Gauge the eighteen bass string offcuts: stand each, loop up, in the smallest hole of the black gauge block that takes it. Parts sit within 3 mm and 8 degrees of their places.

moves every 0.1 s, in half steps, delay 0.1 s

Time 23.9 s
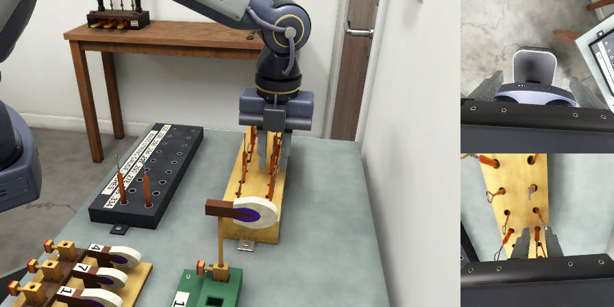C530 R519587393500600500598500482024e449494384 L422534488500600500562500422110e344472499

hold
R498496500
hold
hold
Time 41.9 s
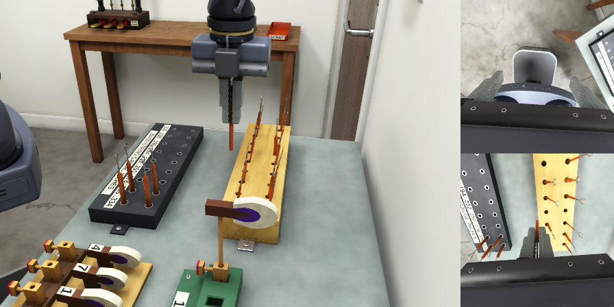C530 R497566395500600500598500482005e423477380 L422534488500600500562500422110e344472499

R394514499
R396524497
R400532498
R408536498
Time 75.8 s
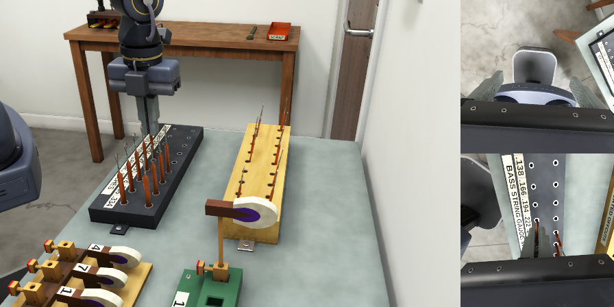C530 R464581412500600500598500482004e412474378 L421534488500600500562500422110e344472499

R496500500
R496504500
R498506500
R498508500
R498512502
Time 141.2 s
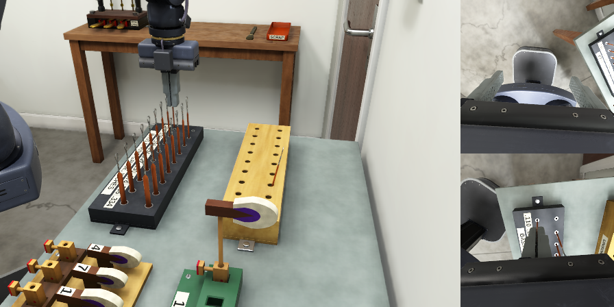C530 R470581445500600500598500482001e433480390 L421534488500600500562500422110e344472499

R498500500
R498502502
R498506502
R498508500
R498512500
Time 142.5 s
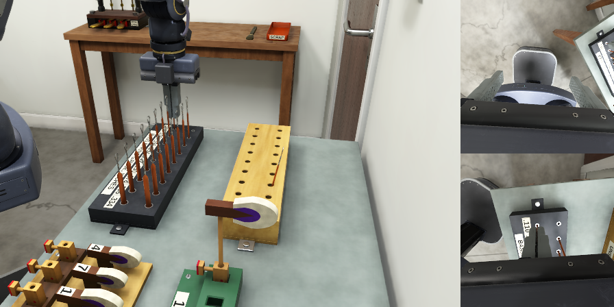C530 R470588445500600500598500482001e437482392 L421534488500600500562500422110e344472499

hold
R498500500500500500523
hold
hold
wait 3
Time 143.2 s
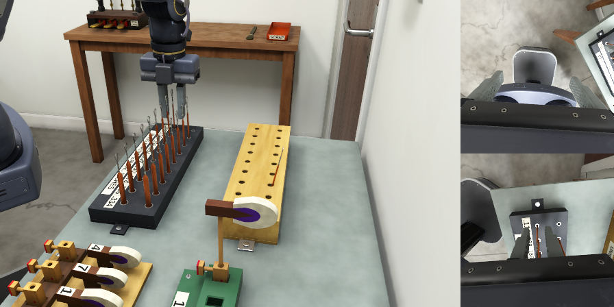C530 R470588445500600500598500482024e437482392 L422534488500600500562500422110e344472499

hold
hold
R498484500
R498468500
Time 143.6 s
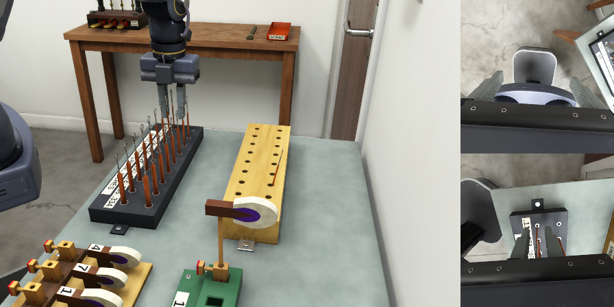C530 R471587445500600500598500482024e436482392 L422534488500600500562500422110e344472499

R498440500
R500420498e467484476
R507410486
R520414471
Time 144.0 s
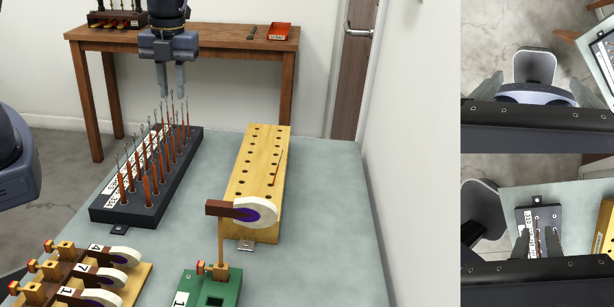C530 R471572444500600500598500482024e429478387 L421534488500600500562500422110e344472499

R537424454
R552436435
R561452422
R565466418
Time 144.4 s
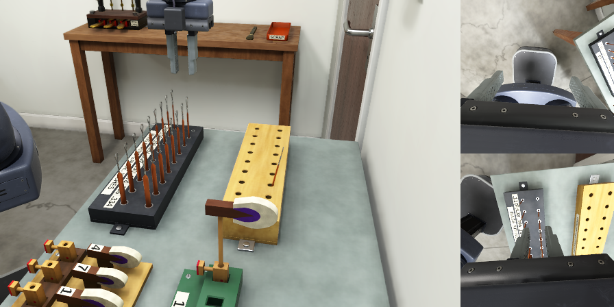C530 R482558431500600501598500482024e424477383 L421534488500600500562500422110e344472499

R567476416
R567484416
R568492414
R570498412
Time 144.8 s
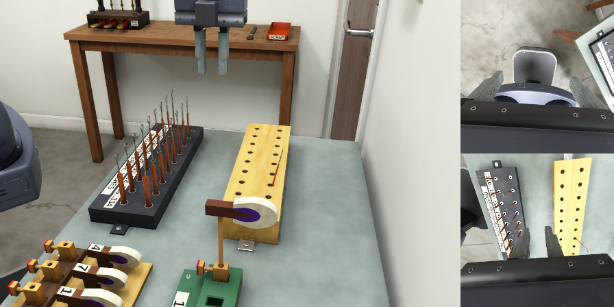C530 R497554412500600501598500482024e427478382 L422534488500600500562500422110e344472499

R570504414
R567512416e545530487
R567524416
R563536422
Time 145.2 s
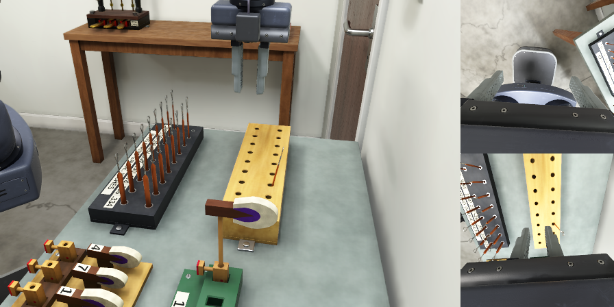C530 R512557394499600500598501482024e436485379 L422534488500600500562500422110e344472499

R548550441
R533562458
R515576479
R502586494
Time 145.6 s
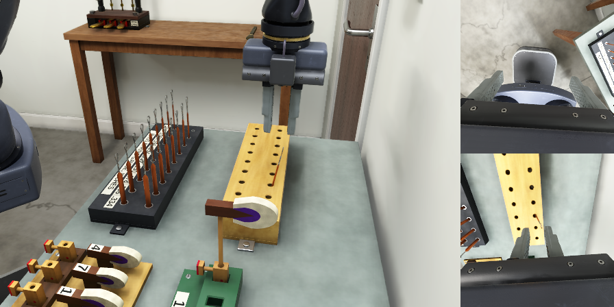C530 R520571384500600500598500482024e444492377 L422534488500600500562500422110e344472499

R496584500
R498570500
R498546502
R498528502
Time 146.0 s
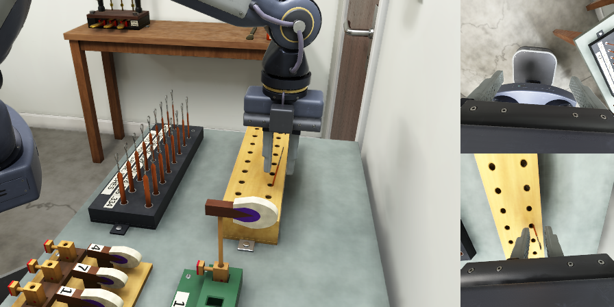C530 R520586384500600500598500482024e448496377 L422534488500600500562500422110e344472499

R496512502
R496502500
hold
hold
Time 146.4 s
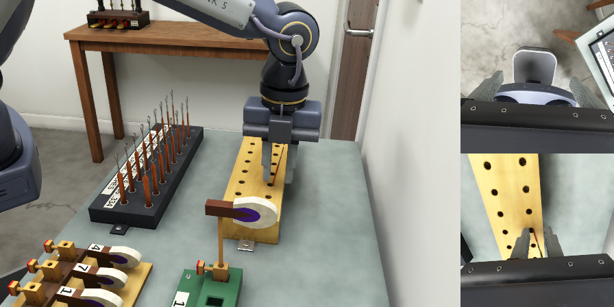C530 R520588384500600500598500482024e449496377 L422534488500600500562500422110e344472499

R488496503500500500490
R480498505500500500476
R484498503
hold
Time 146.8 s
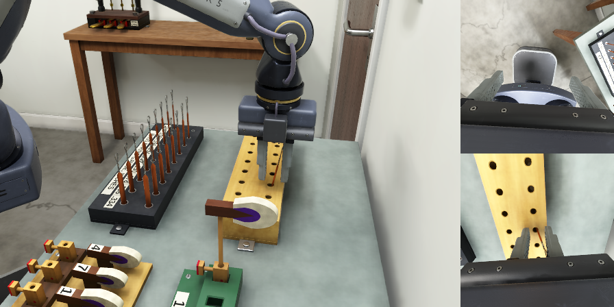C530 R517588385500600500598500482019e447495377 L421534488500600500562500422110e344472499

R496496500
hold
hold
hold
hold
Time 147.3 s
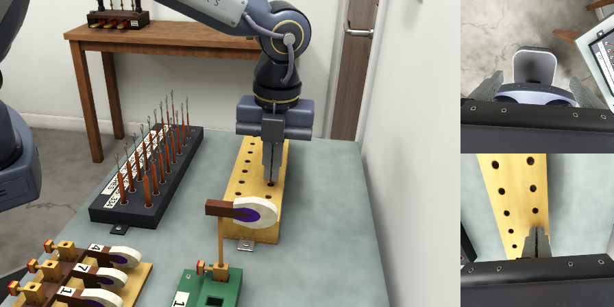C530 R517588385500600500598500482001e447494377 L422534488500600500562500422110e344472499

R498486500e496500494
R498468500
R498442500
R498420504
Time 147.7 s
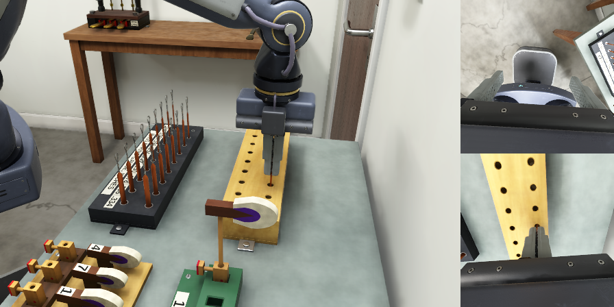C530 R517582385500600500598500482001e445493377 L422534488500600500562500422110e344472499

R491406509
R483408521
R469422544
R456438567
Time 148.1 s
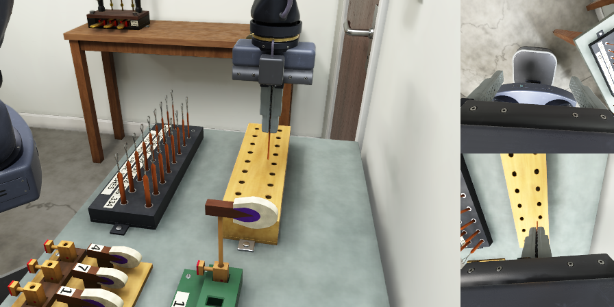C530 R514563390500600500598500482001e438486379 L422534488500600500562500422110e344472499

R445458583
R440472590
R438488590
R438498592
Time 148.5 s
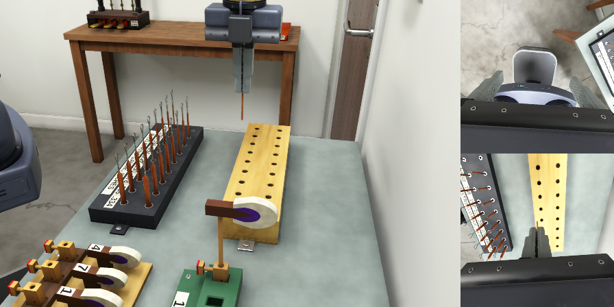C530 R502557408500600500598500482001e431480382 L422534488500600500562500422110e344472499

R438510590e490492505
R438518592
R440530588
R442540587
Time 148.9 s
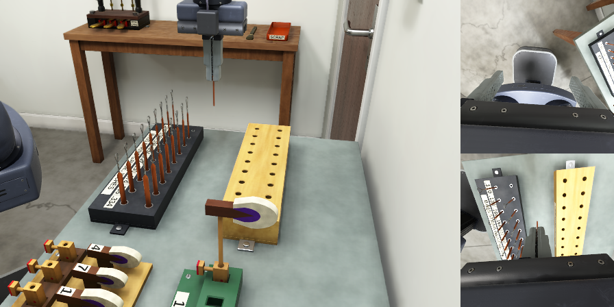C530 R490561428500600500598500482001e429479384 L422534488500600500562500422110e344472499

R449552577
R456564567
R471564542
R483560523
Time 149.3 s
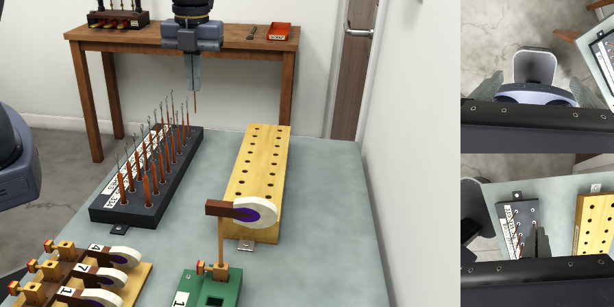C530 R482574442500600500598500482001e434481389 L422534488500600500562500422110e344472499

R491544509
R496526502
R498512500
hold
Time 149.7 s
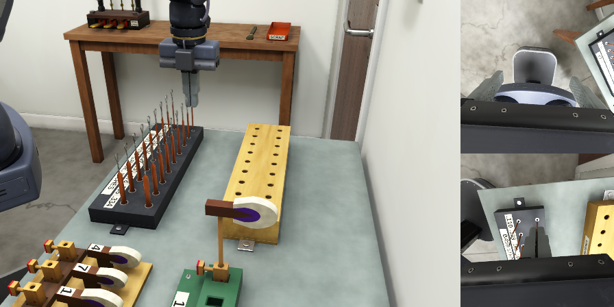C530 R481581443500600500598500482001e437483391 L421534488500600500562500422110e344472499

R498498500
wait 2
R498500500
R498502502
R498506502
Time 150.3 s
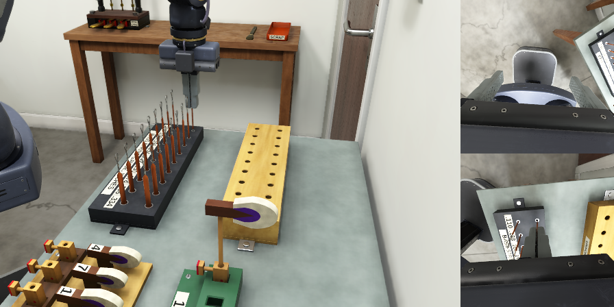C530 R481581443500600500598500482001e437483391 L421534488500600500562500422110e344472499

R498508502
R498512500
R498514500
R498516500
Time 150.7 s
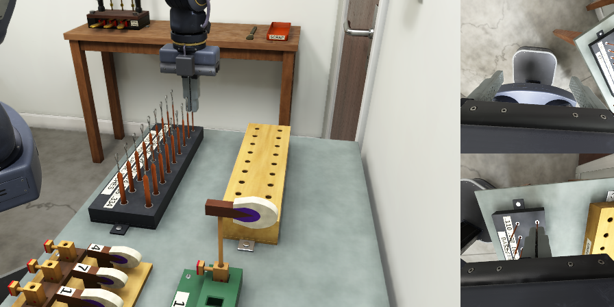C530 R481584443500600500598500482001e439483392 L421534488500600500562500422110e344472499

R498518500
R498516500e510508499
R498510500e508508497
hold
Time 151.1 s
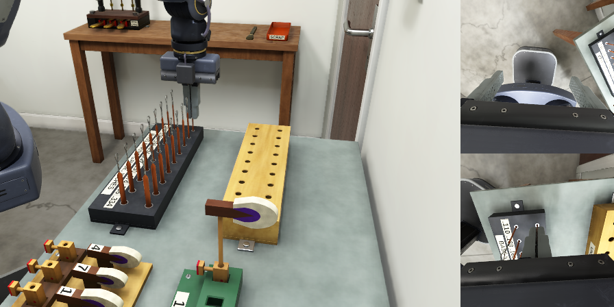C530 R481588443500600500598500482001e440485392 L422534488500600500562500422110e344472499

hold
hold
R498498500500500498523
hold
R498498500500500500500
